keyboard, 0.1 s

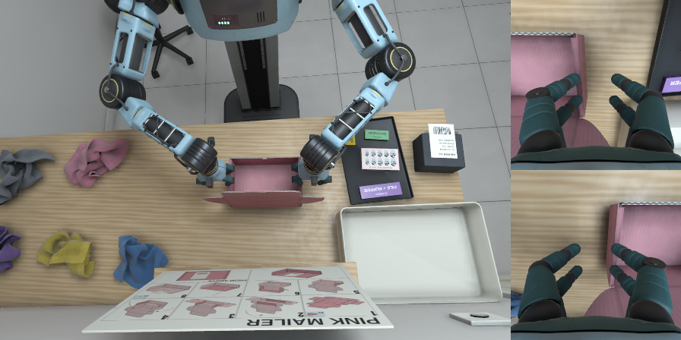R -195 893 230, 0 100 0, 100 0 0, 41, tips 19 -29 131, 19 29 131, -19 29 131, -19 -29 131. L 91 894 228, 0 100 0, 100 0 -1, 42, tips 19 29 131, 19 -29 131, -19 -29 131, -19 29 131. Base. Camera 1793, -8 96 27, 100 9 0

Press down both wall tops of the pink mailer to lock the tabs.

R> x1 L> x1
